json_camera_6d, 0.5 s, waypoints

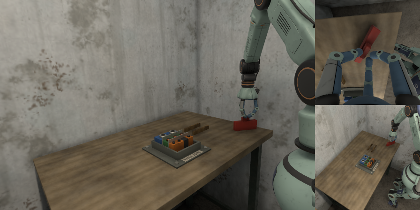R 463 54 994, 6 97 23, 8 23 -97, 15, tips 0 -21 145, 10 9 143, -8 9 145. Base. Camera 397, -6 -97 -24
{"arm": {"position": [0.463, 0.054, 0.994], "rotation": [0.995, -0.075, 0.067, 0.083, 0.225, -0.971], "gripper": 0.015, "thumb": [0.000, -0.021, 0.145], "index": [0.010, 0.009, 0.143], "middle": [-0.008, 0.009, 0.145]}, "base": [0.000, 0.000, 0.000]}

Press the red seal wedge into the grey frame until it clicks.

{"arm": {"position": [0.462, 0.026, 0.987], "rotation": [0.995, -0.074, 0.067, 0.082, 0.225, -0.971], "gripper": 0.027, "thumb": [0.000, -0.021, 0.146], "index": [0.017, 0.011, 0.146], "middle": [-0.018, 0.011, 0.146]}, "base": [0.000, 0.000, 0.000]}
